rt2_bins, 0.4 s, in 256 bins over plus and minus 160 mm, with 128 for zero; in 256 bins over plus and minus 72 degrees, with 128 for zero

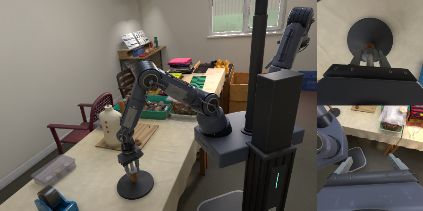R 280 -382 407, 23 65 -73, 94 -33 0, 110. L 86 596 93, 0 0 -100, -41 91 0, 47. Base. Camera -765 636 816, 88 -22 -41, -29 -95 -11

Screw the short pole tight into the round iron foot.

0 128 128 128 128 128 128 0 128 128 128 128 128 47 169 128 128 128
